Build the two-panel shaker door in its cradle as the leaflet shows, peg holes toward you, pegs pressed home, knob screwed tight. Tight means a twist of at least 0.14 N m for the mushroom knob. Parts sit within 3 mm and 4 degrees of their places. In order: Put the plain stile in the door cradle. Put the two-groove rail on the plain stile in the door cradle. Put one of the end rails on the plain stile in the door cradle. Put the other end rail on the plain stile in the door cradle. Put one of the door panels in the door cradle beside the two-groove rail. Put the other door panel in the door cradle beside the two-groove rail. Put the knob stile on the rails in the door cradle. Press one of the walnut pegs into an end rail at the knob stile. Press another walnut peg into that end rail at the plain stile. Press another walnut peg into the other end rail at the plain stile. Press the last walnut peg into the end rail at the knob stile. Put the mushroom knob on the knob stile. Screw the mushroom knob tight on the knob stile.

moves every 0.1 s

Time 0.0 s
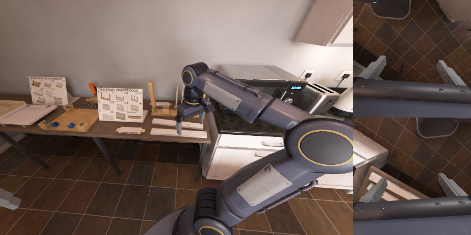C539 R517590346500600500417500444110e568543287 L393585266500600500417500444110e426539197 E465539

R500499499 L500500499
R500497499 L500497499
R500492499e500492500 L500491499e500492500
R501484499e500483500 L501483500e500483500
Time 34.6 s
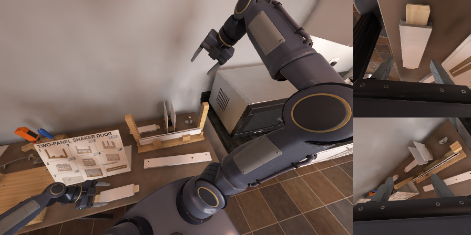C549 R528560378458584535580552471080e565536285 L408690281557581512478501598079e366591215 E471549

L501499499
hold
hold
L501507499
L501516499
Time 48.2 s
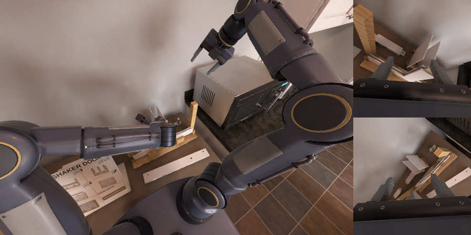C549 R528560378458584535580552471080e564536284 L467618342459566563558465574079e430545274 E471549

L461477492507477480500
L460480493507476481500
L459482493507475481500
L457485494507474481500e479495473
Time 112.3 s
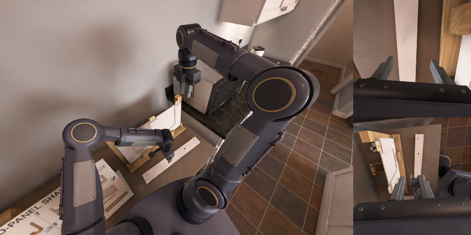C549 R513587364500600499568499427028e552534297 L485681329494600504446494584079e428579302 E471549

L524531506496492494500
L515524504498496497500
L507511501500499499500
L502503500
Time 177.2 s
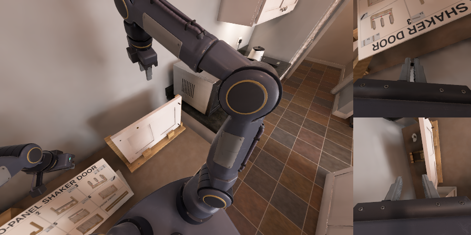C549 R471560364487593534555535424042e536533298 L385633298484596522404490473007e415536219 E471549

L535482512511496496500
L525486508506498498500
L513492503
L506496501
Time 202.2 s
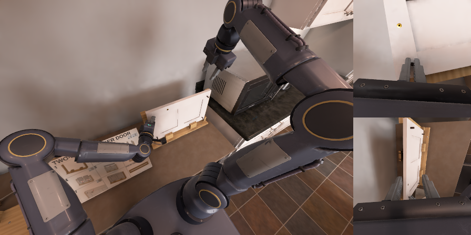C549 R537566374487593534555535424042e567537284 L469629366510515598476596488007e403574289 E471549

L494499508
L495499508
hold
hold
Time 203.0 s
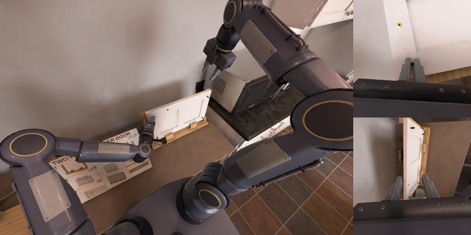C549 R537567374487593534555535424042e567537283 L469629365509515599477596488007e403574289 E471549

hold
hold
L501499497
L501499496
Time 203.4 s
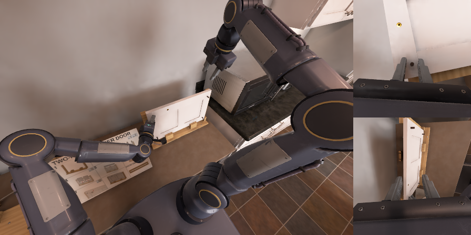C549 R537566373487593534555535424042e567537283 L469629365509515598477596488024e403573289 E471549

L502498488
L503497479
L503495469
L497492465500500500530
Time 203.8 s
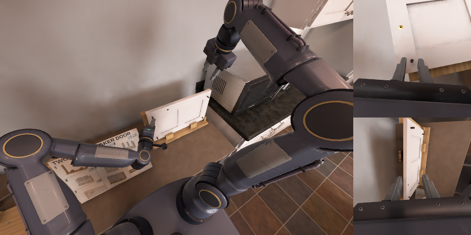C549 R537566373487593534555535424042e567537283 L469627356509515598477596488024e403572287 E471549

L476486471
L453483483
L438483491
L435487494499500501500
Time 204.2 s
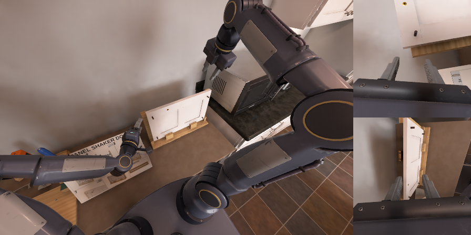C549 R537566373487593534555535424042e568537283 L451621350509515598477596487054e393563270 E471549

L434491494495500504500
L434495493490501507500
L436500492485502509500
L438504491483503510500
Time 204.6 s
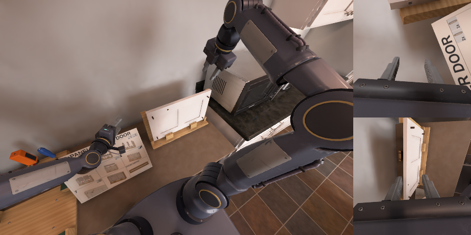C549 R537566373487593534555535424042e568537283 L424620348509531595467590473054e390553242 E471549

L437507489481504511500
L438510487481504511500
L439512485482505511500
L440514484482506510500
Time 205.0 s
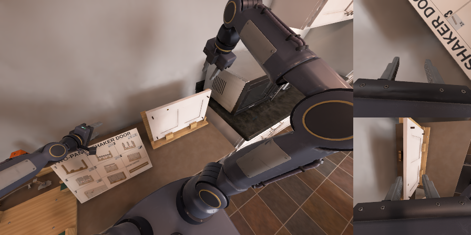C549 R537566374487593534555535424042e567537283 L401624344508553585453577457054e390551228 E471549

L441517483482506510500
L442519482482506509500
L442522480481507509500
L444524479481508509500
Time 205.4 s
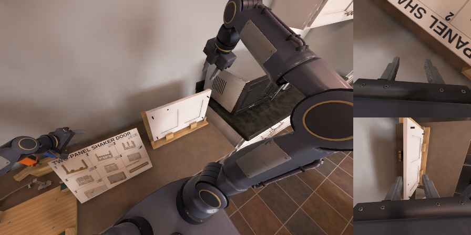C549 R537566374487593534555535424042e568537283 L373633336506576565437553444054e384556227 E471549

L445526479481508508500
L447529478482508507500
L449532477482508507500
L450535477481509507500
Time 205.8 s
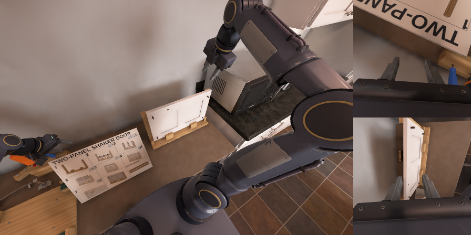C549 R537566373487593534555535424042e568537283 L354644328504589546427534441054e378564233 E471549

L453538478481509506500
L455542478481510505500
L460546479481510505500
L465550480481510504500
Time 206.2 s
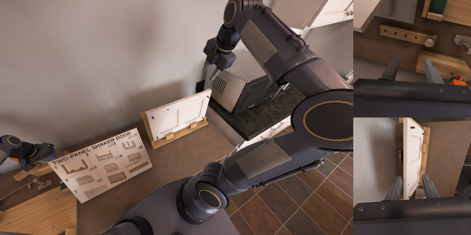C549 R537566373487593534555535424042e568537283 L333663319502599517416511447054e372577244 E471549

L473550484484508503500
L482546488489506503500
L490537493493504502500
L495529496
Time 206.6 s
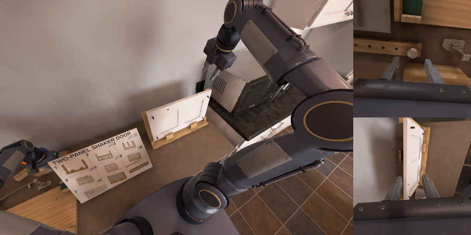C549 R537566373487593534555535424042e568537283 L326681314500600502412501453054e369591254 E471549

L499514499499500501500e497513503
L500505499
hold
L501499500
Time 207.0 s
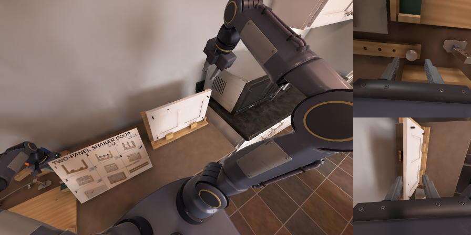C549 R537566373487593534555535424042e568537283 L326684314500600501412500453054e368595255 E471549

hold
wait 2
L502499500
hold
hold
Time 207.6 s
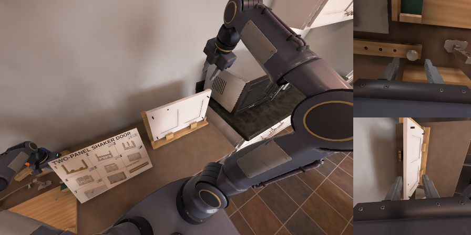C549 R537566373487593534555535424042e568537283 L326684315500600501412500453054e368595255 E471549

hold
L501507499
L501515499
L501521499
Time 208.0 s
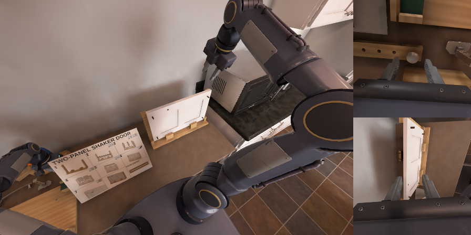C549 R537566373487593534555535424042e568537283 L326688315500600501412500453054e368596255 E471549

L500520500
L500518499
L501513499
L501507499
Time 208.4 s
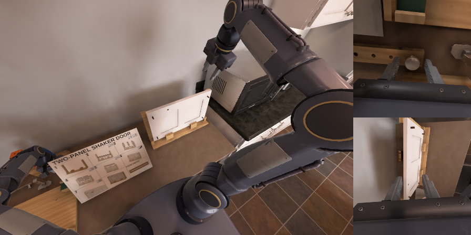C549 R537566373487593534555535424042e568537283 L326695315500600501412500453054e368601257 E471549

hold
hold
L500499500500500500460
L500499499500500500460
L501499499500500500460
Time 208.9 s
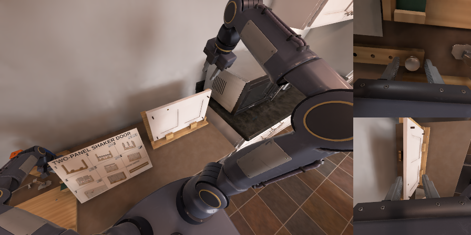C549 R537566373487593534555535424042e568537283 L326696315500600501412500453054e368602257 E471549

hold
L501499500500500500462
hold
hold
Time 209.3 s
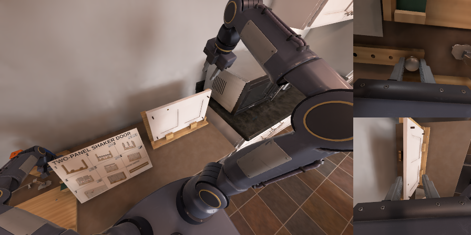C549 R537566373487593534555535424042e568537283 L326695315500600501412500453030e368602257 E471549

hold
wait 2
L501488499
L501477499
L501465499
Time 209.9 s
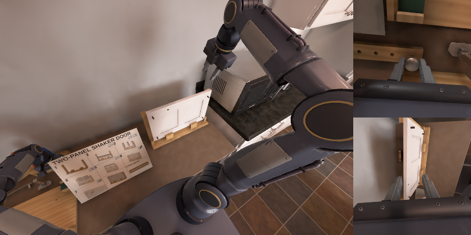C549 R537566373487593534555535424042e568537283 L326690315500600501412500453030e368599256 E471549

L504460500
L511450501
L520444503501500500500e509461488
L529441505503501502500e512456483
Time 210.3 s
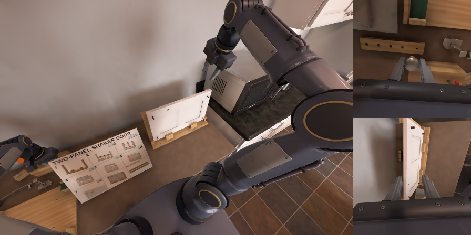C549 R537567373487593534555535424042e568537283 L332669316499600503412500453030e371585253 E471549

L534446508506503503500
L538448511509504505500
L541450513512505507500
L544453515514506508500
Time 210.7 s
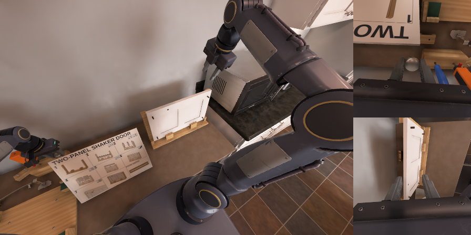C549 R537566373487593534555535424042e568537283 L347649320491598517409499458030e378566244 E471549

L546455516515506509500
L548459517514505509500
L549461517514505509500
L551463518514506510500e529473485
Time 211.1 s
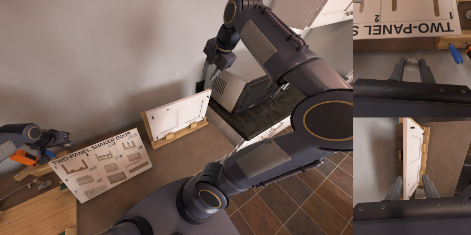C549 R537566373487593534555535424042e568537283 L366632327480591537407494464030e391550235 E471549

L552466518514506510500
L554468518514505510500
L555470519514505510500
L556472519513505511500
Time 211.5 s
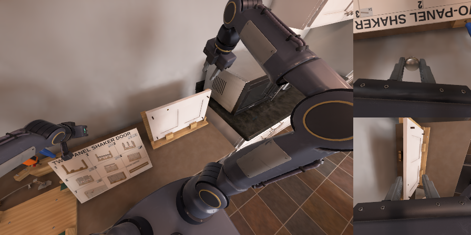C549 R537567373487593534555535424042e568537283 L388620335471578555406487470030e403542231 E471549

L556474519513504511500
L558476519513504512500
L558479520514504512500e505499519
L558481520514504512500
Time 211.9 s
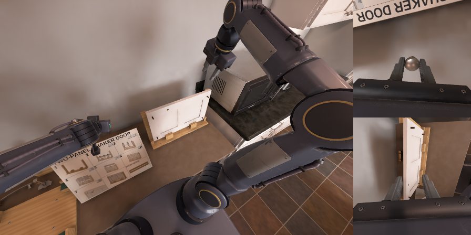C549 R537567374487593534555535424042e567537283 L412611343463561570407476472030e408539236 E471549

L558483520513503511500
L559486519513503512500
L560489519513503512500
L561492519513502513500
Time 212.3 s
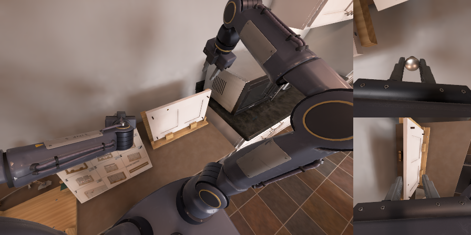C549 R537567374487593534555535424042e567537283 L436606351458541581411466470030e412541254 E471549

L561494518513502513500
L561498518513502513500
L561502517513502513500
L558507516512501513500
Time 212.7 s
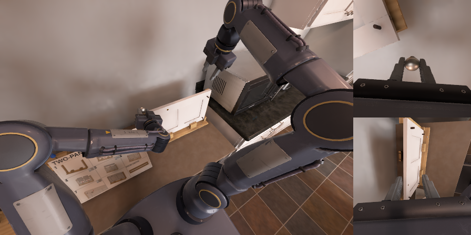C549 R537567373487593534555535424042e567537283 L462606359454517587417456465030e429548278 E471549

L558511515512501512500e558531545
L556518514510500510500e558535539
L553525513507500507500e555537531
L547530512504501504500e549537524
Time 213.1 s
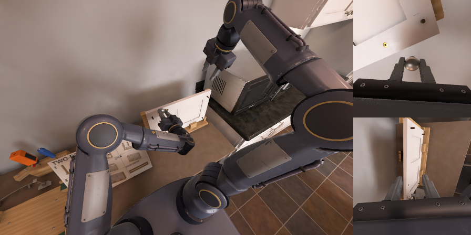C549 R537567373487593534555535424042e567537283 L482613364453501588423451460030e453561294 E471549

L537532510502501502500e538534518
L523528508
L512521507
L504511504
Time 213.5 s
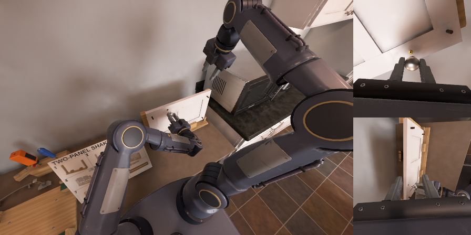C549 R537567373487593534555535424042e567537283 L494625369454499589423450459030e464573299 E471549

hold
hold
L499499498
hold
L499500498
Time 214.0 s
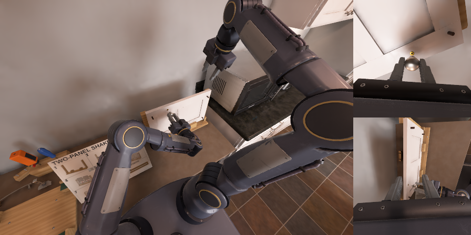C549 R537567373487593534555535424042e567537283 L494625369454499589423450460030e465574299 E471549

L498500498
hold
L499499498
hold
hold
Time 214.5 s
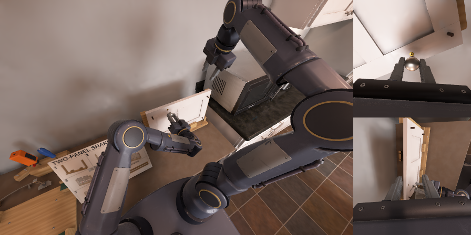C549 R537567373487593534555535424042e567537283 L493626369454499589423450460030e465574299 E471549

L497499502
L495499507
L494499509
L495500508
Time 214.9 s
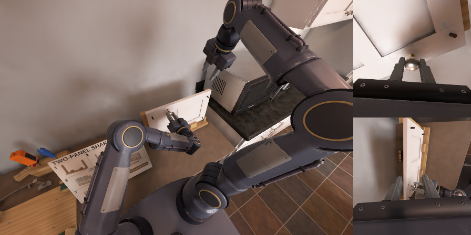C549 R537567373487593534555535424042e567537283 L492626371454499589423450459030e464574300 E471549

L496499505
hold
hold
hold
L499499499
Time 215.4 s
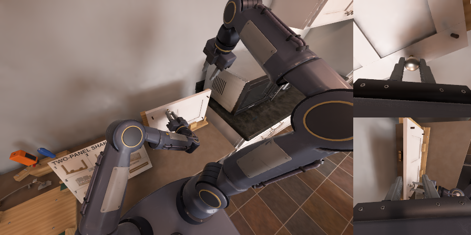C549 R537567373487593534555535424042e567537283 L491626373454499589423450460030e463574300 E471549

L499499501
L498499503
L498499503
L497499503
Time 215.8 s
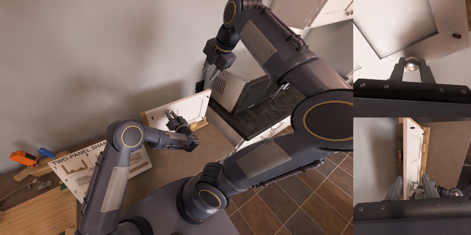C549 R537567373487593534555535424042e567537283 L491626374454499589423450460030e463574300 E471549

L497499503
hold
L498499501
hold
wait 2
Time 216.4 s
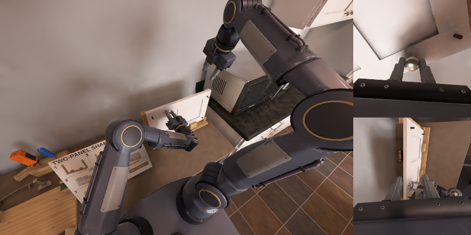C549 R537567374487593534555535424042e567537283 L490626375454499589423450460030e463575301 E471549

L497499502499499503500
L497499502490499520500
L497499502479499539500e511493493
L498499502474499550500
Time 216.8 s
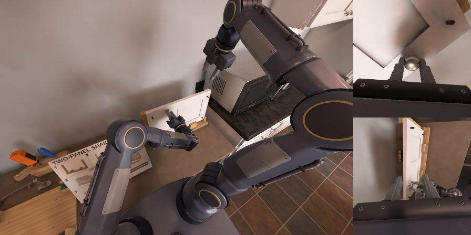C549 R537566374487593534555535424042e567537283 L490626375454499589440426468030e465573299 E471549

L498499502474499549500
L498499502480499539500
L498499502486500527500e506498497
L498499502490500520500
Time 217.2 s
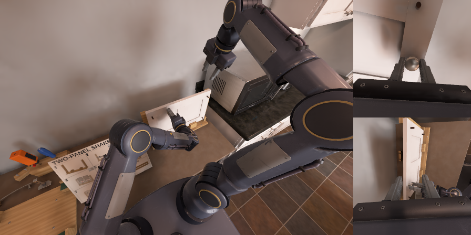C549 R537566374487593534555535424042e567537283 L490626375454499589492400495030e470570296 E471549

L498499502491500518500
L498499502491500518500
L498499502490500520500
L498499502484500531500
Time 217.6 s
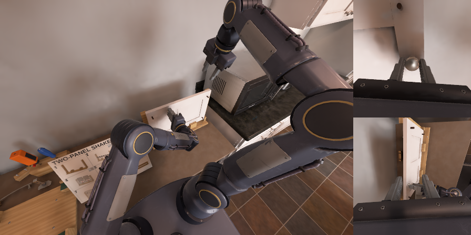C549 R537566374487593534555535424042e567537283 L490626376454499589520402510030e472569295 E471549

L498499502478500543500
L498499502474500551500e512497492
L498499502473500553500
L498499502473500553500
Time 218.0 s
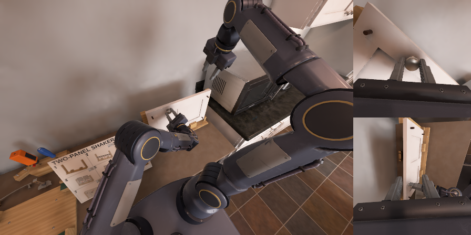C549 R537566374487593534555535424042e567537283 L490625376454500589575447539030e477567291 E471549

L498499502473500553500
L498499502473500553500e512499493
L498499502473500552500
L498499501472499553500
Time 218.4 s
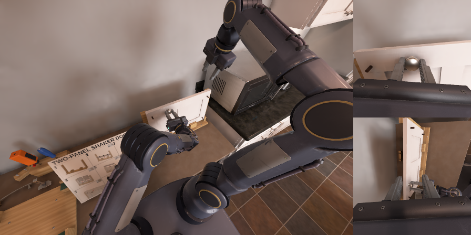C549 R537566374487593534555535424042e567537283 L490625376454499589586526544030e482566287 E471549

L498499501473499552500
L498499501472499553500e510501494
L498499501473499551500
L498499501480500538500
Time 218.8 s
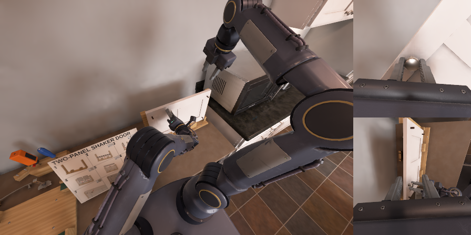C549 R537566373487593534555535424042e567537283 L490625376454500589543588522030e486565284 E471549

L498499501487500526500
L498499501490500520500
L498499501491500518500
L498499501492500518500
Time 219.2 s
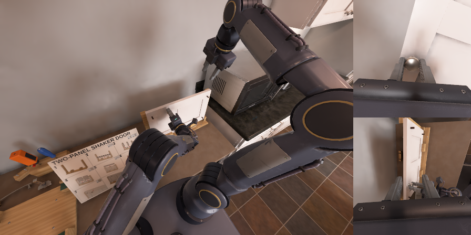C549 R537566373487593534555535424042e567537283 L490625376454500589520598510030e488565282 E471549

L498499501490499520500
L498499501484499532500
L498499501480500540500e506502498
L498499501485500530500
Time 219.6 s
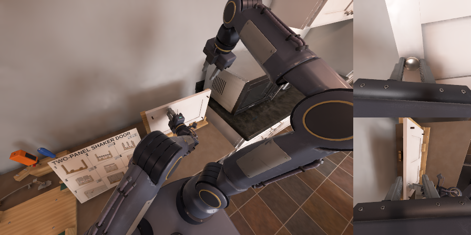C549 R537567373487593534555535424042e567537283 L490626376454500589473595486030e490566281 E471549

L498499501494500513500
L498499501499500503500
hold
hold
L499499499500500500500
